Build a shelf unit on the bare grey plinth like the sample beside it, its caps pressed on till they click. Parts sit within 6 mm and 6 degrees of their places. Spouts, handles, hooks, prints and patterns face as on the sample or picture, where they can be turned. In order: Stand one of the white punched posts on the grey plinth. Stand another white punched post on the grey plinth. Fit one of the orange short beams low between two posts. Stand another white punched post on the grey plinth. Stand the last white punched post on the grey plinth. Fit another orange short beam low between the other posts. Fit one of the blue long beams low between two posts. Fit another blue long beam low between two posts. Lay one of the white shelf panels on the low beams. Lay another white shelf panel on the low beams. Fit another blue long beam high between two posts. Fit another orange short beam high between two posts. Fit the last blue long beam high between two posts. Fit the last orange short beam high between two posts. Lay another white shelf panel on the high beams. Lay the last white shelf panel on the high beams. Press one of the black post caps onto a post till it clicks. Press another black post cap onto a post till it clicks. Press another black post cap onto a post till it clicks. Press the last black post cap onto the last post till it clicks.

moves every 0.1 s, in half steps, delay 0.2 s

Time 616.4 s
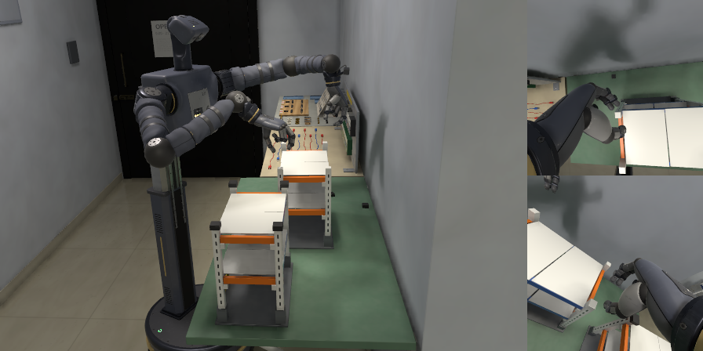C521 R507629646522598500597478494040t515519625i524574625m506574625r490540566l479539560e412617603 L560625716455581464422444472040t515481624i524426625m506426625r490460566l479461560e526582799

L524552508500504490500
L532570511500504488500
L538582512498504486500
L538590512498504486500
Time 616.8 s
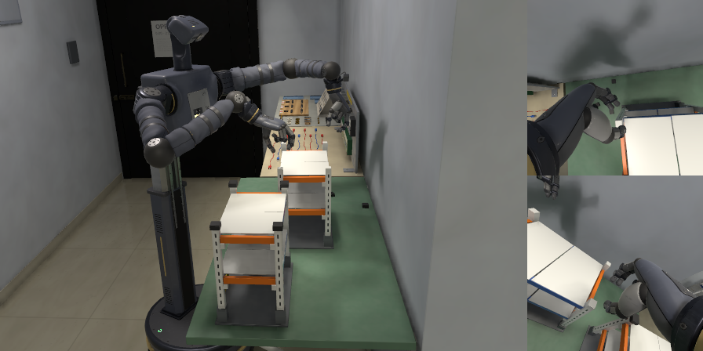C521 R507629646522598500597478494040t515519625i524574625m506574625r490540566l479539560e412617603 L565636717459584465417450475040t515481624i524426625m506426625r490460566l479461560e526587800

L536590512500504486500e502530500
L536590510500506488500e502526498
L534592509500506488500
L532594511500504486500
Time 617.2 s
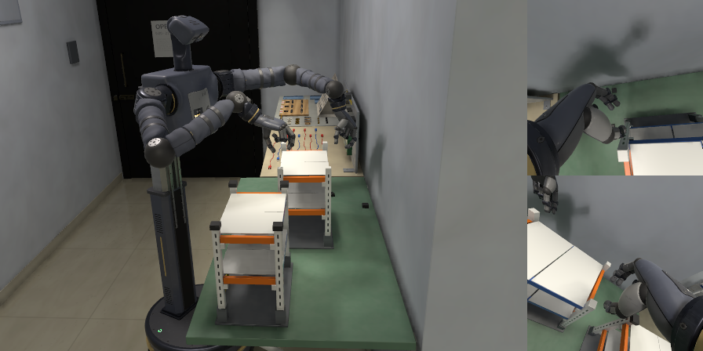C521 R507629646522598500597478494040t515519625i524574625m506574625r490540566l479539560e412617603 L574656720466588466412458479040t515481624i524426625m506426625r490460566l479461560e526594800

L532594511500504486500
L532592509500504488500
L530594509500502488500
L530594509500502490500e500538476
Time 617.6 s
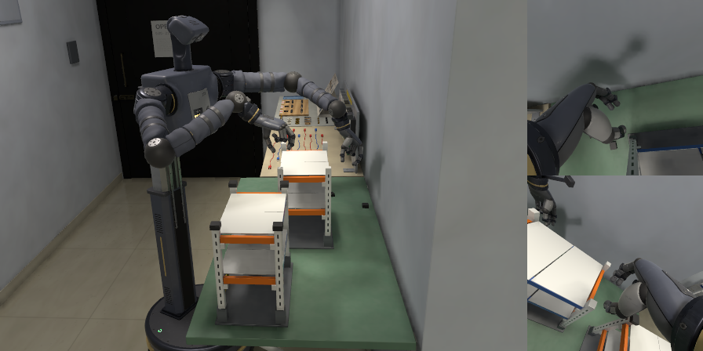C521 R507629646522598500597478494040t515519625i524574625m506574625r490540566l479539560e412617603 L581676722473590467408466482040t515481624i524426625m506426625r490460566l479461560e526603798

L528594508500502490500e501540469
L527592506500504488500e499544468
L523590506500504488500
L515572506500502490500
